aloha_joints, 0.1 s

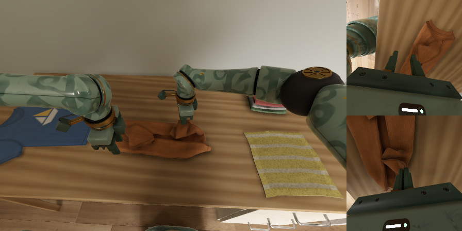R joints 92 6 -107 69 -113 86 -60, 528 -17 873, -1 0 -100, 99 14 -1, 3. L joints 101 51 -104 131 114 -96 25, 359 191 952, -1 0 -100, 100 10 -1, 34. Torso joints 326. Base. Head 3 50. Camera 148 4 1358, 64 3 -77, 5 -100 0
[1.761, 0.889, -1.809, 2.288, 1.992, -1.678, 0.435, 0.31, 1.613, 0.111, -1.865, 1.199, -1.967, 1.493, -1.056, 0.02, 0.326, 0.000, 0.000, 0.000, 0.054, 0.871]

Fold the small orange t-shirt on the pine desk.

[1.762, 0.888, -1.809, 2.289, 1.993, -1.678, 0.436, 0.31, 1.647, 0.163, -1.865, 1.234, -1.951, 1.508, -1.104, 0.03, 0.326, 0.000, 0.000, 0.000, 0.054, 0.873]
